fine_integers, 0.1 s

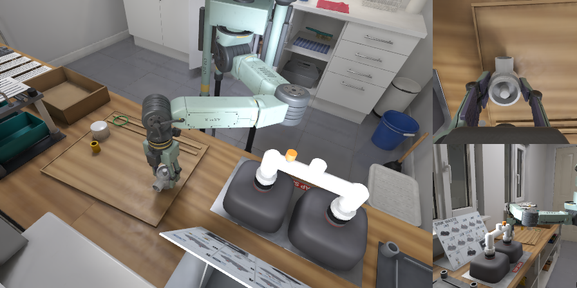R 699 -70 53, 0 0 -100, -16 -99 0, 56. Base. Camera 1087 167 659, -68 -15 -72, -29 95 7
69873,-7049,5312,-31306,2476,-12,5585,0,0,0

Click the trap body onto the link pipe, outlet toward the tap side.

69870,-7049,5614,-31319,2338,-11,4590,-8,-12,-1
